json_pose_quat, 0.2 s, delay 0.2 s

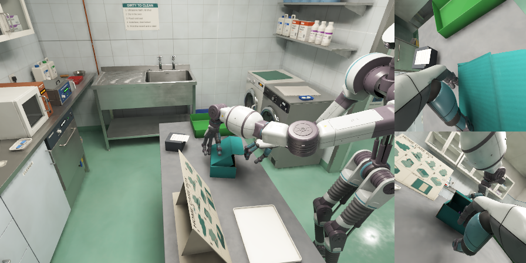R 595 -10 69, 49 6 -87, 87 9 49, 43, tips 21 27 153, 30 89 155, 6 91 155. L 820 -10 96, -12 52 -85, -52 70 50, 106, tips 22 5 154, 30 -121 155, 6 -121 154. Base. Camera 823 1062 843, 7 -87 -50, -100 -9 1
{"right": {"position": [0.595, -0.010, 0.069], "rotation": [0.166, 0.647, 0.719, 0.192], "gripper": 0.043, "thumb": [0.021, 0.027, 0.153], "index": [0.030, 0.089, 0.155], "middle": [0.006, 0.091, 0.155]}, "left": {"position": [0.820, -0.010, 0.096], "rotation": [0.018, -0.277, 0.921, 0.275], "gripper": 0.106, "thumb": [0.022, 0.005, 0.154], "index": [0.030, -0.121, 0.155], "middle": [0.006, -0.121, 0.154]}, "base": [0.000, 0.000, 0.000]}

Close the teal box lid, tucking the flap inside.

{"right": {"position": [0.575, -0.036, 0.137], "rotation": [0.033, 0.669, 0.741, 0.040], "gripper": 0.052, "thumb": [0.021, 0.020, 0.153], "index": [0.030, 0.095, 0.155], "middle": [0.006, 0.095, 0.155]}, "left": {"position": [0.822, -0.009, 0.094], "rotation": [0.019, -0.277, 0.921, 0.272], "gripper": 0.103, "thumb": [0.022, 0.003, 0.153], "index": [0.030, -0.120, 0.154]}}
